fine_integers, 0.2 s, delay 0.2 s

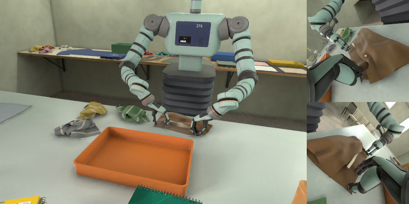R 433 -88 17, 1 6 -100, 12 99 6, 34, tips 13 16 105, 18 63 105, 3 63 105. L 461 96 12, -1 0 -100, 12 99 0, 0, tips 12 -38 102, 17 -46 105, 2 -45 104. Base. Camera 1283 77 470, -90 -22 -37, -25 97 3
43323,-8827,1731,1862,31287,992,3401,1273,1608,10453,1774,6258,10547,348,6280,10515,46055,9604,1188,-1845,-31254,34,0,1188,-3830,10177,1739,-4648,10480,234,-4491,10359,0,0,0

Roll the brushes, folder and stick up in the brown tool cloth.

43378,-8744,1510,1858,31288,989,3417,1284,1675,10454,1771,6265,10544,352,6254,10510,46047,9622,869,-1844,-31250,3,0,1697,-6234,8773,1646,-2621,9453,366,-3704,9960,6,11,6
